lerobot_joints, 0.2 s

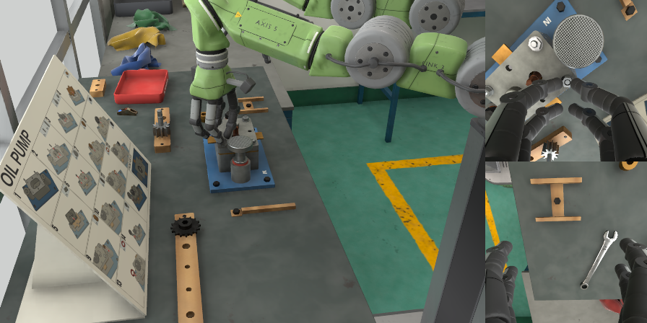R joints 33 -13 90 34 122 145 89, 444 -433 111, 0 0 -100, 100 1 0, 126, tips 18 -74 147, 18 74 146, -18 74 147, -18 -75 147. L joints -31 17 66 20 47 -130 -52, 533 -75 93, 0 0 -100, 65 76 0, 8, tips 19 12 146, 18 -12 147, -18 -11 146, -18 11 146. Torso joints 828. Base. Camera 584 834 606, -10 -84 -54, -99 12 -2
{"right_j1.pos": 32.8, "right_j2.pos": -13.2, "right_j3.pos": 90.1, "right_j4.pos": 34.4, "right_j5.pos": 122.4, "right_j6.pos": 144.7, "right_j7.pos": 89.1, "right_grip.pos": 100, "right_thumb_x.pos": 18.4, "right_thumb_y.pos": -74.1, "right_thumb_z.pos": 146.8, "right_index_x.pos": 18.4, "right_index_y.pos": 73.9, "right_index_z.pos": 146.5, "right_middle_x.pos": -18.4, "right_middle_y.pos": 73.6, "right_middle_z.pos": 146.6, "right_ring_x.pos": -18.4, "right_ring_y.pos": -74.5, "right_ring_z.pos": 146.8, "left_j1.pos": -30.9, "left_j2.pos": 17.1, "left_j3.pos": 66.0, "left_j4.pos": 20.4, "left_j5.pos": 47.3, "left_j6.pos": -130.2, "left_j7.pos": -52.4, "left_grip.pos": 7, "left_thumb_x.pos": 18.6, "left_thumb_y.pos": 12.3, "left_thumb_z.pos": 146.4, "left_index_x.pos": 18.4, "left_index_y.pos": -12.1, "left_index_z.pos": 146.5, "left_middle_x.pos": -18.4, "left_middle_y.pos": -11.2, "left_middle_z.pos": 146.1, "left_ring_x.pos": -18.4, "left_ring_y.pos": 11.2, "left_ring_z.pos": 146.3, "t1.pos": 827.9, "forward.pos": 0.0, "left.pos": 0.0, "turn_left.pos": 0.0}

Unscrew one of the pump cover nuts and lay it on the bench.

{"right_j1.pos": 32.8, "right_j2.pos": -13.2, "right_j3.pos": 90.0, "right_j4.pos": 34.4, "right_j5.pos": 122.4, "right_j6.pos": 144.7, "right_j7.pos": 89.1, "right_grip.pos": 100, "right_thumb_x.pos": 18.4, "right_thumb_y.pos": -74.3, "right_thumb_z.pos": 146.0, "right_index_x.pos": 18.4, "right_index_y.pos": 73.5, "right_index_z.pos": 146.7, "right_middle_x.pos": -18.4, "right_middle_y.pos": 74.5, "right_middle_z.pos": 146.9, "right_ring_x.pos": -18.4, "right_ring_y.pos": -74.4, "right_ring_z.pos": 146.9, "left_j1.pos": -31.7, "left_j2.pos": 16.8, "left_j3.pos": 63.5, "left_j4.pos": 24.7, "left_j5.pos": 49.1, "left_j6.pos": -133.1, "left_j7.pos": -74.8, "left_grip.pos": 0, "left_thumb_x.pos": 18.1, "left_thumb_y.pos": 9.9, "left_thumb_z.pos": 146.7, "left_index_x.pos": 18.4, "left_index_y.pos": -7.5, "left_index_z.pos": 146.6, "left_middle_x.pos": -18.4, "left_middle_y.pos": -6.6, "left_middle_z.pos": 146.8, "left_ring_x.pos": -18.4, "left_ring_y.pos": 6.5, "left_ring_z.pos": 146.7, "t1.pos": 827.9, "forward.pos": 0.1, "left.pos": 0.1, "turn_left.pos": 0.0}
